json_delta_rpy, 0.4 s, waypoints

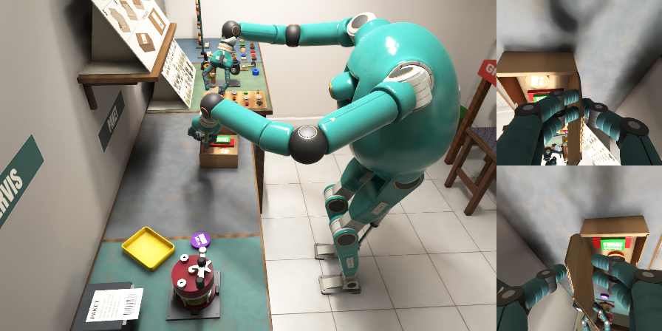R 618 -187 191, 30 48 -83, -96 13 -27, 30, tips 0 -24 145, 12 23 146, -12 23 146. L 629 114 159, 27 -50 -82, 96 13 23, 0, tips 0 8 145, 12 -7 147, -12 -6 146. Base. Camera 448 1083 838, 2 -77 -63, -100 -3 0

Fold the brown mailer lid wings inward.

{"right": {"position": {"x": 20.7, "y": 21.0, "z": -30.1}, "rotation": {"roll": 0.3, "pitch": -6.1, "yaw": 1.4}, "thumb": {"thumb_x": 0.0, "thumb_y": -0.1, "thumb_z": 0.0}, "index": {"index_x": 0.0, "index_y": -0.1, "index_z": 0.8}, "middle": {"middle_x": 0.0, "middle_y": 0.1, "middle_z": 0.5}}, "left": {"position": {"x": -0.1, "y": 0.0, "z": -0.3}, "rotation": {"roll": 0.0, "pitch": -0.2, "yaw": 0.1}, "thumb": {"thumb_x": 0.0, "thumb_y": -20.7, "thumb_z": -12.1}, "index": {"index_x": 0.0, "index_y": 18.9, "index_z": -10.0}, "middle": {"middle_x": 0.0, "middle_y": 17.7, "middle_z": -8.9}}, "base": {"forward": -0.1, "left": 0.0, "turn_left": 0.0}}
